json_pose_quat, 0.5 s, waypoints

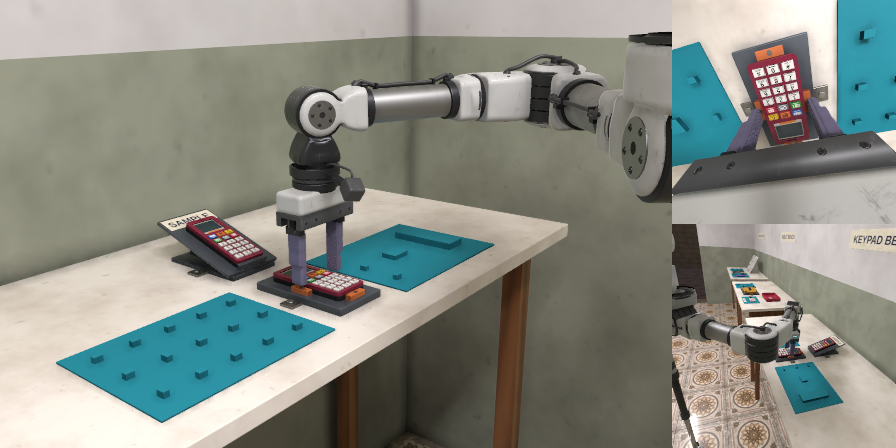R 698 35 38, 0 0 -100, 0 100 0, 64. Base. Camera 75 740 386, 61 -74 -29, -77 -64 -1
{"arm": {"position": [0.698, 0.035, 0.038], "rotation": [0.001, 0.002, 1.000, 0.000], "gripper": 0.064}, "base": [0.000, 0.000, 0.000]}

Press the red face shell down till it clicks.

{"arm": {"position": [0.698, 0.035, 0.033], "gripper": 0.055}}
